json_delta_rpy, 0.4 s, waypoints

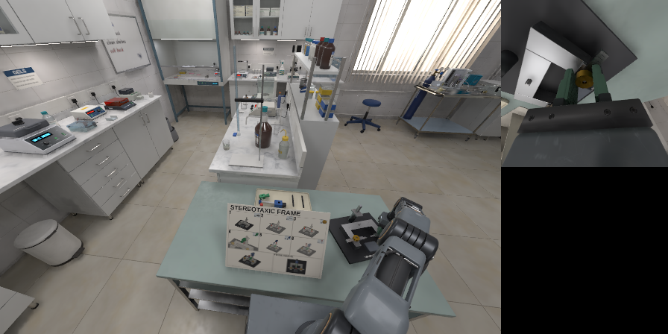R 532 -410 73, 0 0 -100, -41 -91 0, 27. Base. Camera 25 177 830, 77 10 -63, 13 -99 0

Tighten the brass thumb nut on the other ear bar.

{"arm": {"position": {"x": 0.0, "y": 0.1, "z": 0.0}, "rotation": {"roll": 0.0, "pitch": 0.0, "yaw": -3.6}, "grip": 0.44}}
